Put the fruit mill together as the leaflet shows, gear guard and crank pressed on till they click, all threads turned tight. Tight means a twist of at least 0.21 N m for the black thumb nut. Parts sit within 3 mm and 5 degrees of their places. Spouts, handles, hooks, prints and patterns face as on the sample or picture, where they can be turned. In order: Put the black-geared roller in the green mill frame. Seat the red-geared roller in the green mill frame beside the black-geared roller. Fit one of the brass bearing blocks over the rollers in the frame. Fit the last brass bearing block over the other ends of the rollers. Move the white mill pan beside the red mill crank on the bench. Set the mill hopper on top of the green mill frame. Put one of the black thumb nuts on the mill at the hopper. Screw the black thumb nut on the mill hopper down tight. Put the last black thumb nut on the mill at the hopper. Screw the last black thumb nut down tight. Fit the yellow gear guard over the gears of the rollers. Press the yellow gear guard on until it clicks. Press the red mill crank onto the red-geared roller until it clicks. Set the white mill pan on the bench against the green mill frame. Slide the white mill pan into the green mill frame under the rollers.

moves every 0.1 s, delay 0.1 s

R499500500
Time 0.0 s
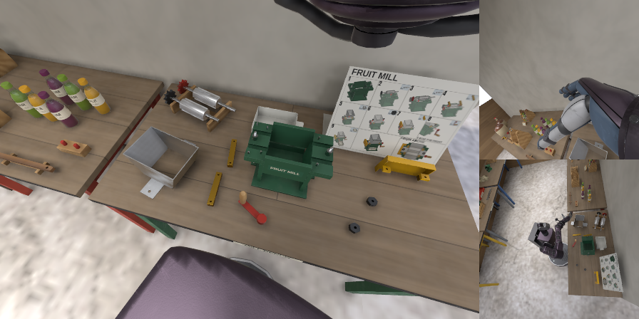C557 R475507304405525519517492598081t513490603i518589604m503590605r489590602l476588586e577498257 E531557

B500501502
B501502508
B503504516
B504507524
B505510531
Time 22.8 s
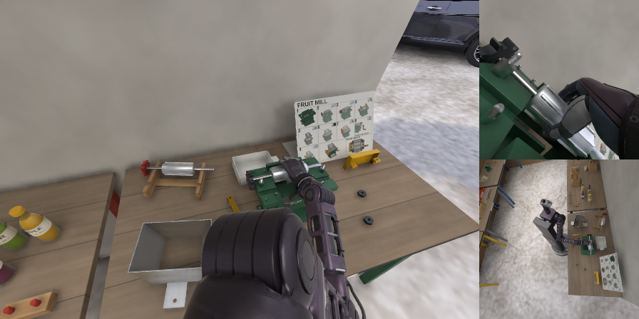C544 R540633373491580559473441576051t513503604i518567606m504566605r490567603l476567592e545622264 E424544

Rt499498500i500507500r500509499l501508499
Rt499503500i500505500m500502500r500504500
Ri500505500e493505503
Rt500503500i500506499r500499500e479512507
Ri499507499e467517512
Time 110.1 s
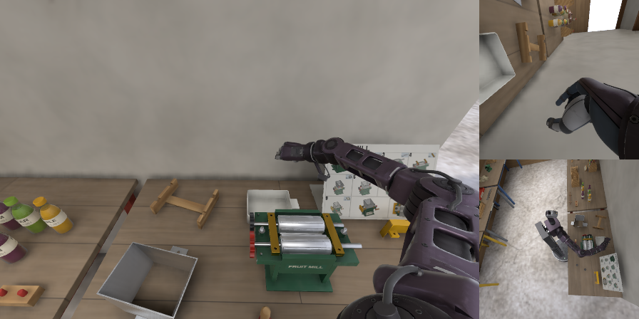C539 R541616396490571570401484501016t513519604i513559605m506537562r491533556l482533550e588572305 E471538

Rt500499501i500503501m500500502
Rt500493501i500510502m499501511r500499505l501500502
Rt500482501i500518501m498510529r499503524l502497512
Rt500475499i502524499m497535539r497527544l499510534
Rt500477498i502520498m498546531r498550541l495537539
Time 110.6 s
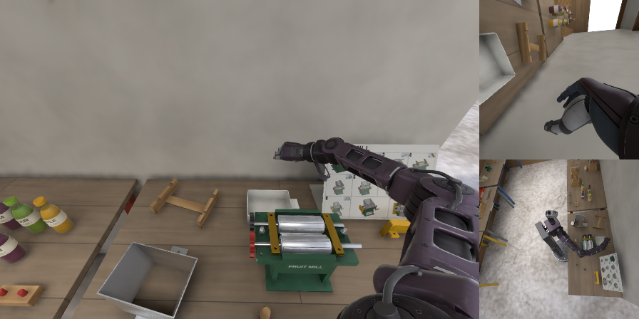C539 R541616396490571570401484501028t513512606i513568607m505537574r491532563l483531553e588572305 E471538

Ri504513498m500542515r499549523l493555523
Rm501522502r500530505l493545504
Rm501511499r500516498l498524494
Rl500509496
Rm500503500
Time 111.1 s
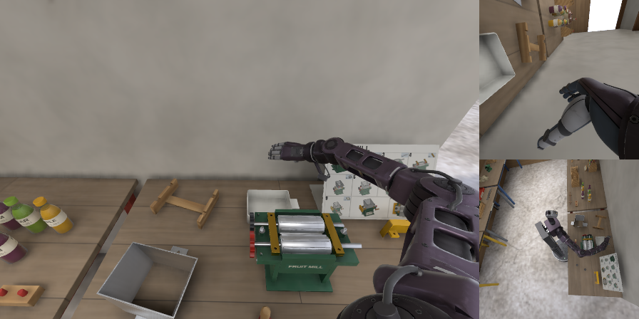C539 R541616396490571570401484501081t513490603i517589604m504588605r490587603l475585587e588572305 E471538

hold
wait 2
R499502501497504503500t500507501i500494501m500495500r500495500l500496502
R498506502493509506500t500516501i500484501m500488500r500488500l500490505
R497510504488515510500t500515501m500488500l500490505
R496513505484520513500t500512500i500488500m500488500r500489500l500488503
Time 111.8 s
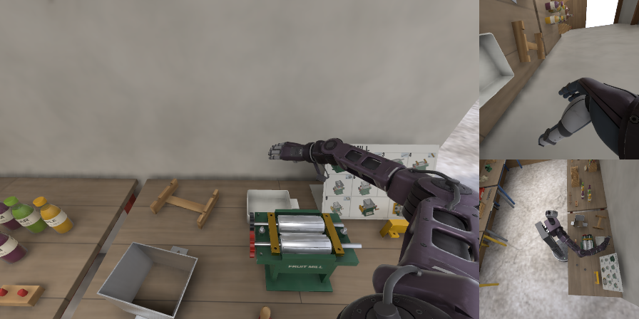C539 R541617396491573567402481507075t513496604i517582605m504585605r489585602l477582589e588572306 E471538

R496516505482523515500t500512500i500488500m500488500r500489500l500488501
R497517504482523515500t500513500i500488500m500488500r500489500l500488500
R498518503482523515500t500508500i500490500m500488500r500489500l500495500
R497519503481524515500m500493500r500490500l500495500
R497520502481524516500t500503500m500495500r500495500
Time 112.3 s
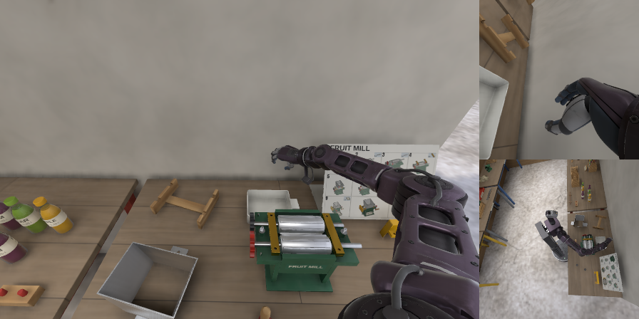C539 R540626398492588546419467549036t513515605i517562605m504566605r489567602l477565592e584573309 E471538

R498520502482524516500t500503500m500497500r500496500
R498521500481523516500t500506499i500496500
R499521500481523515500t500502500i500499500e486497511
R498523498481524515500t501510498i500495499m500497499
R498524498482524515500t500499500i500502500m500499500
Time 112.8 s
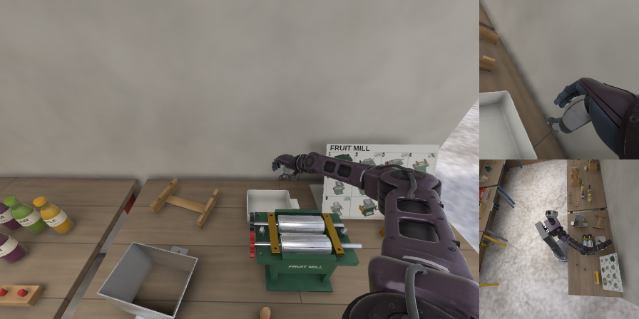C539 R539637398480596520456473585026t513520604i517558605m504560605r489560602l477562592e578573314 E471538

R499525497482523515500
R499523497483522515500
R499518496486517511500
R499513496490512508500
R499507498495506504500
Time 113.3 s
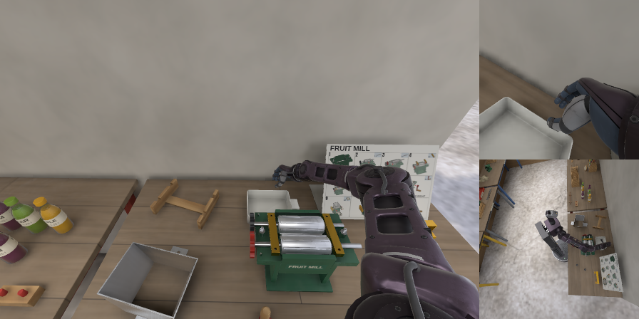C539 R538649397461592503495495600027t513520604i517560605m504559605r489560602l477562592e571576317 E471538

hold
R499499499500501500500
hold
hold
R500499498
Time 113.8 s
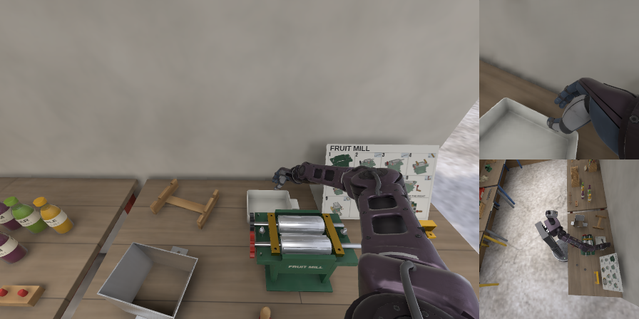C539 R538651397458591501502500600027t513520604i517560605m504559605r489560602l477562592e570577318 E471538

hold
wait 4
R499498498
hold
R499499498
hold
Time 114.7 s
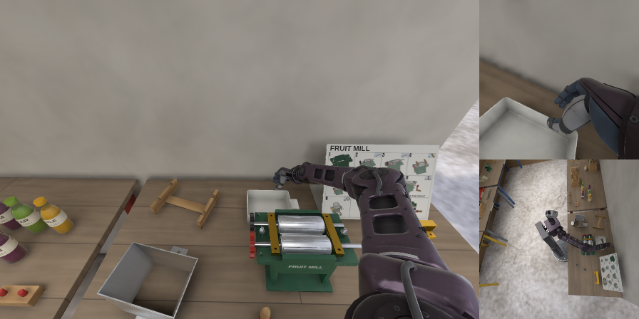C539 R538651397458591501502500600027t513520604i517560605m504559605r489560602l477562592e570576318 E471538

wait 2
R496505498
R492513498
R490519499
R489520499
R490519499
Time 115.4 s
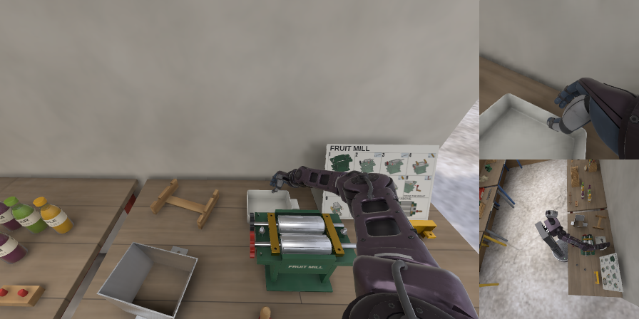C539 R535657397458591501502500600027t513520604i517560605m504559605r489560602l477562592e568581318 E471538

R491516498
R493513499
R494510499
R496506498
R498502498
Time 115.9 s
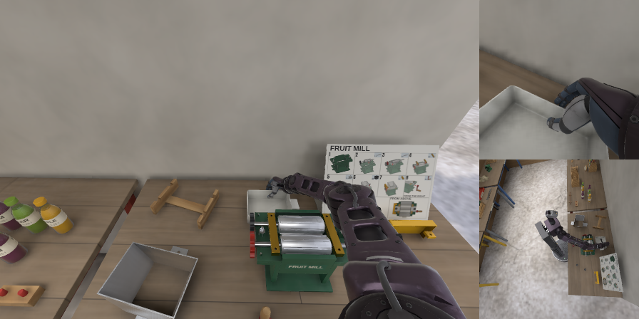C539 R532664397458591501502500600027t513520604i517560605m504559605r489560602l477562592e561589318 E471538

hold
Rt500504500i500495500m500495500r500494500l500495500
hold
Ri500495500m500495500r500494500l500495500
Rt500503500i500495500m500495500r500494500l500495500
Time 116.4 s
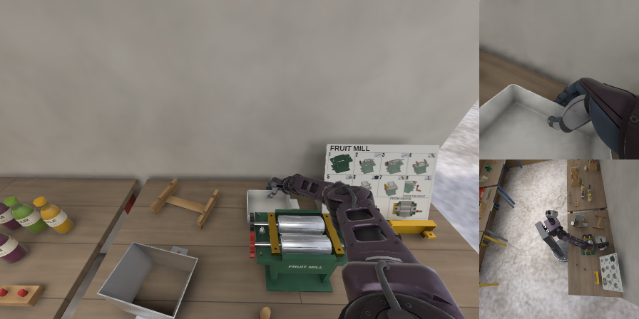C539 R532665396458591501502500600020t513523604i517556605m504555605r489555603l476557592e561589318 E471538

Rt500503500i500495500m500495500r500494500l500495500
Ri500495500m500495500r500494500l501494500
Rt500503500i500495500m500495500r500494500l501494500
Rt500503500i500495500m500495500r500494500l500494500
Rt500504500i500494500m500495500r500494499l500495500
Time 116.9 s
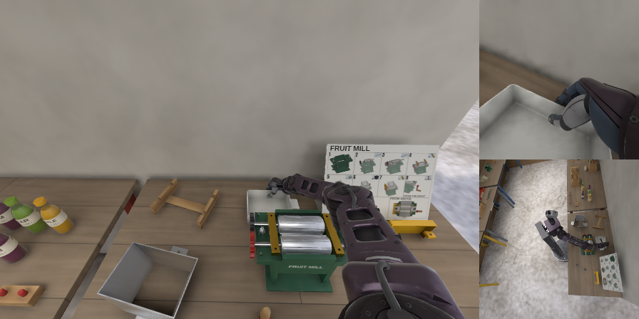C539 R532665397458591501502500600010t513526604i517549606m504548605r489547603l477549592e561589318 E471538

Rt500504500i500494500m500495500r500499499l500495500
Rt500504501
Rt500504500
Rt501510496i500493497m500497498r500499500l500496500
R499499499t504529484i499482491m500492495r501497499
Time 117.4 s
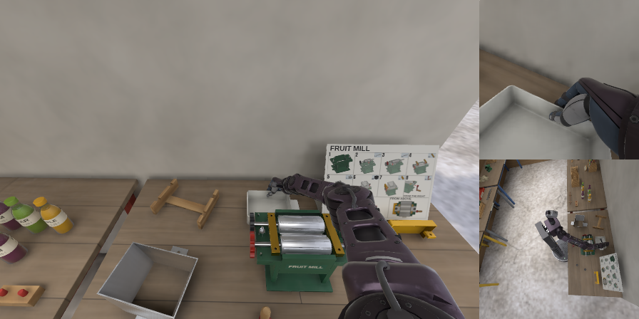C539 R532665397458591501502500600001t513530605i517543606m504543606r489545602l477543592e561589318 E471538

Rt507543468i498474484m501486491r501494497
Rt509545463i497472482m501485491r501494497l502496498
Ri497470480
Rm502485491
Rt507543464
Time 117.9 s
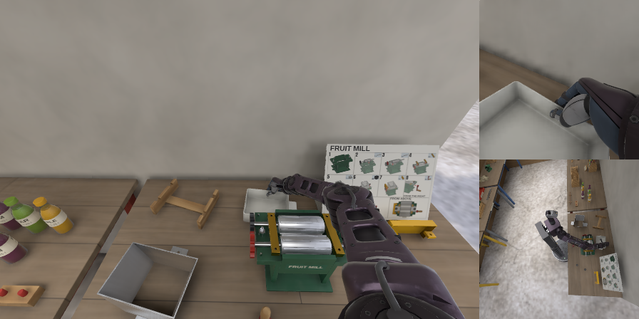C539 R532665397458591501502500600000t515533603i518543606m504541605r490541600l478539591e560589318 E471538

Ri496469479r500498499l499501501
hold
Rl500499500
R499494498
R499488498
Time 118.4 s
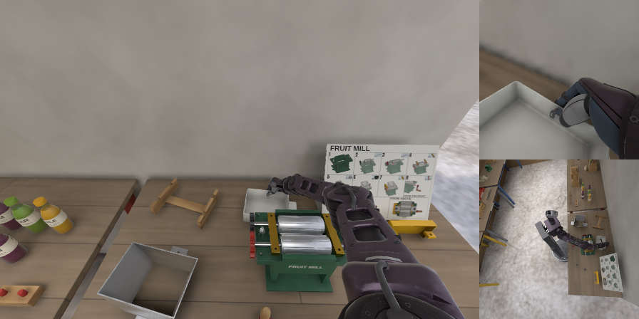C539 R532665397458591501502500600000t514533603i518542605m503541605r490541600l477539591e561589317 E471538

R499478499
R499467499e515466507
R500458499e516457507
R500454498e514453505
R499451497e512454503
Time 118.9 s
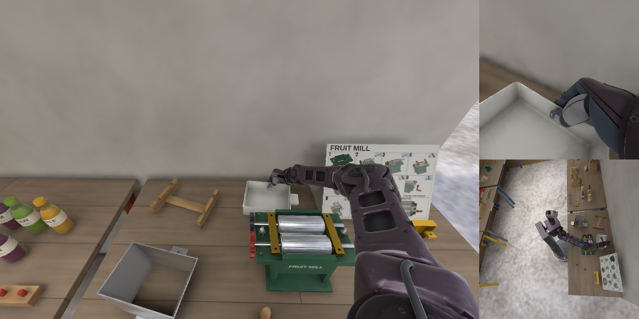C539 R531651397458591501502499600000t514533603i518542605m503541605r490540600l477538591e566576320 E471538

R500448497e513456499
R500445497e517463494
R499443497e520473489
R499444497e521484488
R499449498e519492487
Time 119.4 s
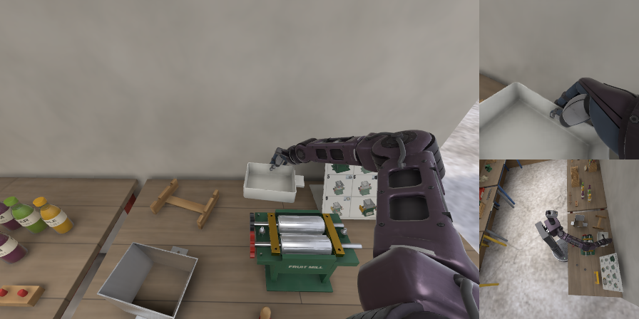C539 R532625397458591501502499600000t514533603i518542605m503541604r490540600l477538591e574556319 E471538

R499459498e514497490
R499471498e508499495
R499482498e505501497
hold
R499497499
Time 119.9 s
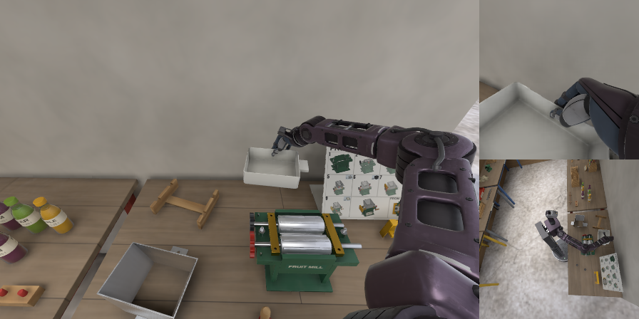C539 R532610396458591501502499600000t514533603i518542605m503541604r490540600l478538591e580554314 E471538

Rt506544464r501499500
hold
hold
hold
hold
B498503495
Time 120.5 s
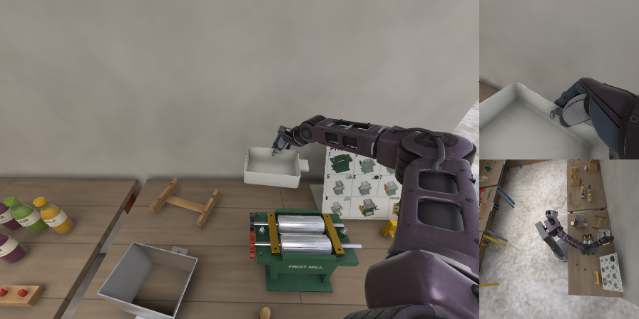C539 R532609397458591501502500600000t514533603i518542605m503541605r490541601l477538591e580554314 E471538

B494509487
B490515477
Rl501499499 B486521467
B482527458
B479532450
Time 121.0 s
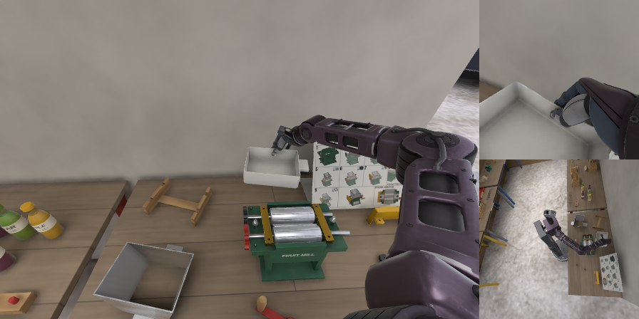C539 R531610396458591501502500600000t514533603i518542605m503541605r490541601l478538591e579554316 E471538

R499498497 B477537443
B475542436
B472547430
B470550425
B469551422
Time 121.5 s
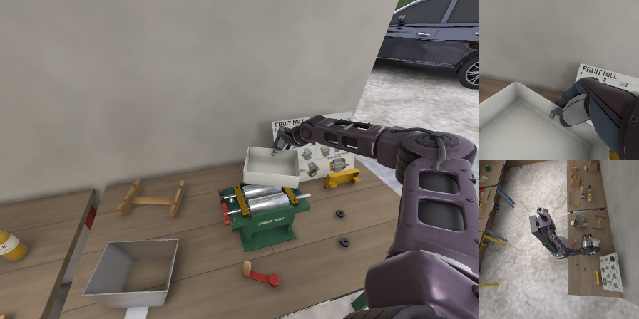C539 R531610396458591501502500600000t514533603i518542605m503541605r490541601l478538591e578554318 E471538

B469553418
B468555417
B468555417
B468554418
B469552421
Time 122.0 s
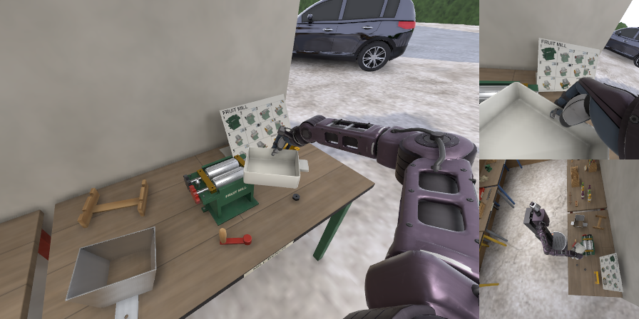C539 R531609396458591501502500600000t514533603i518542605m503541605r490541601l478538591e579554314 E471538

B470550424
B472548427
B474544433
B475539440
Rt505544465i496469479 B478534447
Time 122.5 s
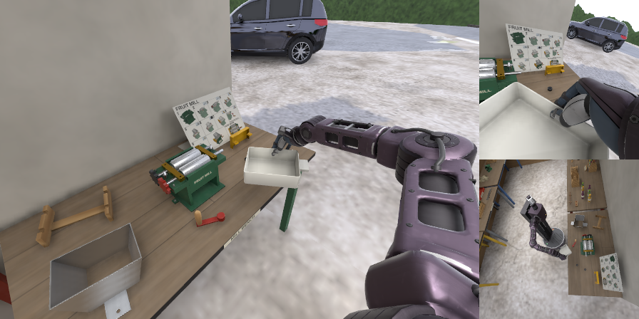C539 R532609397458591501502499600000t514533603i518542605m503541605r490541601l478538591e579554319 E471538

B481529455
B485523464
B489518472
B493512482
B496505492
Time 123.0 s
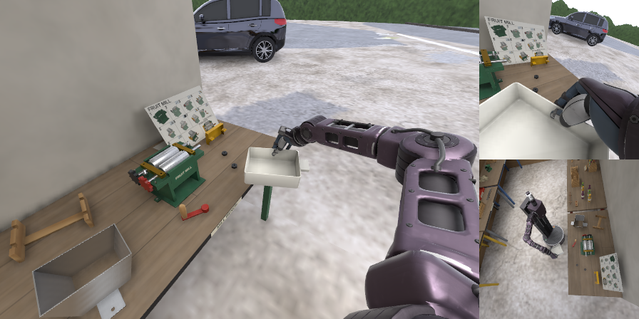C539 R532609397458591501502499600000t513533603i518542605m503541605r490541601l478538591e580554316 E471538

hold
hold
hold
hold
hold
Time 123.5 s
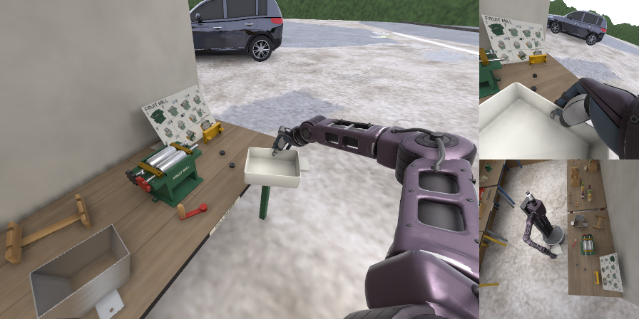C539 R532610396458591501502500600000t513533603i518542605m503541605r490541601l478538591e580554314 E471538

hold
R499499498499500500500
hold
hold
R491498496500502500500
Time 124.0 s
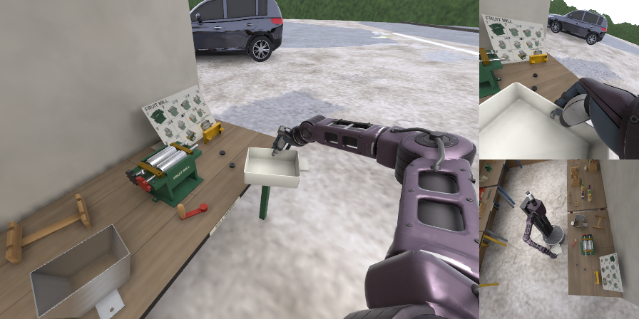C539 R531610396458591500502500600000t513533603i518542605m503541605r490541601l478538591e580554314 E471538

R481497493500504500500
R467498489500506500500
R456500484499508500500
R449506477499510500500
R446510472499510501500i497468478m502485491r500499500l502499500
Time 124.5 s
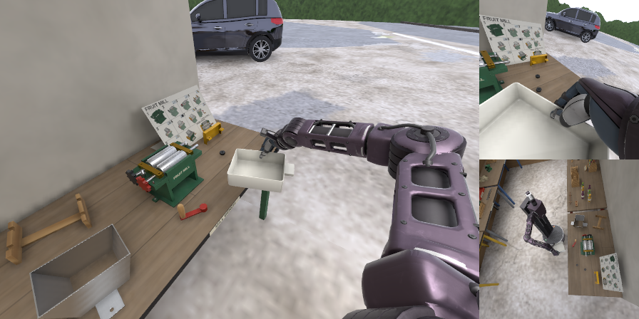C539 R518610392458591504511500599000t513533603i518542605m503541605r490541601l478538591e577552316 E471538

R447514470500510501500e475503515
R447516469500510501500e471505516
R447518469499510501500e465507517
R447519469499509501500e459508517
R448521470499509501500e454511516
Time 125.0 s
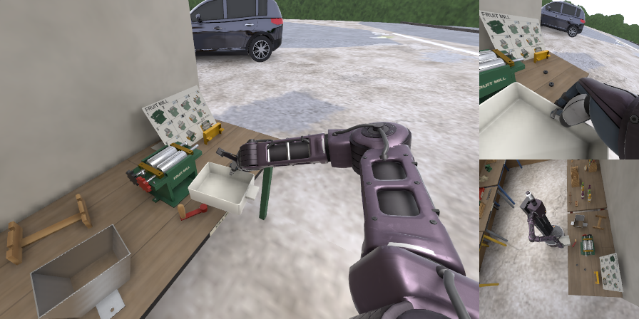C539 R491618378459590511527501596000t513533603i517542605m503541605r490541601l478538591e564554324 E471538

R450522471499509501500
R450524471499509501500
R450526472500509501500e444520506
R451530474500509501500t506544465m501486491l500498499e442522501
R453533476500509500500e442527495
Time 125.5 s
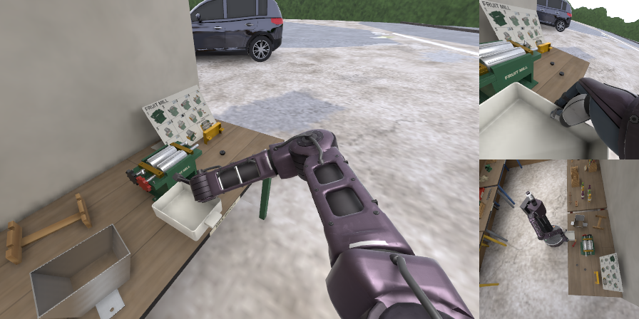C539 R467630364460590517542502591000t513533603i517542605m503541605r490541601l478538591e538562329 E471538

R455538479499508500500e444531490
R459542484499508501500e447535484
R467543491500508501500m500487492e454536480
R476540496500507501500e462533479
R485532500500505500500e473525482
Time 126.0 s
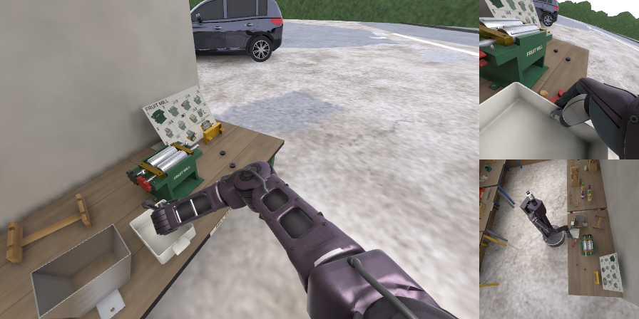C539 R447651357463590522555502584000t513533603i517542605m504541605r490541601l478538591e511578323 E471538

R491521501500503500500e483517487
R496510501e491508493
R499503500
R500500499500500501500
hold
